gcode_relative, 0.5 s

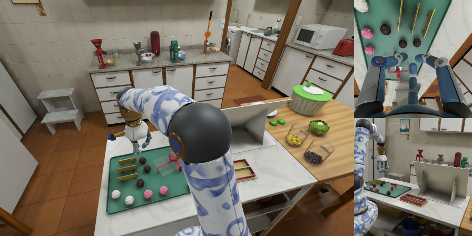R 509 173 141, 10 0 -100, 97 -24 10, 17, tips 0 -22 145, 12 7 144, -12 7 144. Base. Camera 24 130 651, 77 -19 -61, -24 -97 0

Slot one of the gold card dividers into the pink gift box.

G91 G1 X-36.3 Y57.9 Z-58.7 A-0.2 B5.0 C13.7 S16.3
M100 (thumb) 0.0 1.8 0.8
M100 (index) 1.8 0.6 1.5
M100 (middle) -1.8 0.7 1.5
